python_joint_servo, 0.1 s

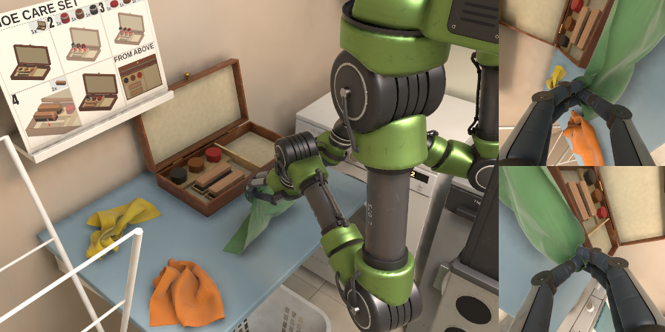R joints -24 -20 133 6 -98 41, 427 -103 1054, 76 -2 -64, 60 -34 72, 0, tips 0 -4 145, 12 1 146, -12 3 147. L joints -26 -19 133 6 -98 43, 426 95 1054, 77 2 -64, -60 -35 -72, 0, tips 0 3 145, 12 -6 147, -12 -7 145. Torso joints 769. Base. Camera -179 808 1815, 53 -61 -59, -75 -66 -1
right.servo_j([-0.420, -0.341, 2.328, 0.109, -1.714, 0.710])
right.gripper.move(0.000)
right.move_thumb(0.000, -0.004, 0.145)
right.move_index(0.012, 0.001, 0.146)
right.move_middle(-0.012, 0.003, 0.147)
left.servo_j([-0.454, -0.338, 2.323, 0.099, -1.702, 0.743])
left.gripper.move(0.000)
left.move_thumb(0.000, 0.003, 0.145)
left.move_index(0.012, -0.006, 0.147)
left.move_middle(-0.012, -0.007, 0.145)
torso.move(0.769)
base.move(0.000, 0.000, 0.000)

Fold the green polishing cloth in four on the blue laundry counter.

right.servo_j([-0.322, -0.321, 2.345, 0.144, -1.709, 0.452])
right.move_thumb(0.000, 0.025, 0.125)
right.move_index(0.012, -0.021, 0.133)
right.move_middle(-0.012, -0.024, 0.131)
left.servo_j([-0.355, -0.317, 2.342, 0.136, -1.703, 0.484])
left.move_thumb(0.000, -0.026, 0.125)
left.move_index(0.012, 0.020, 0.133)
left.move_middle(-0.012, 0.015, 0.134)
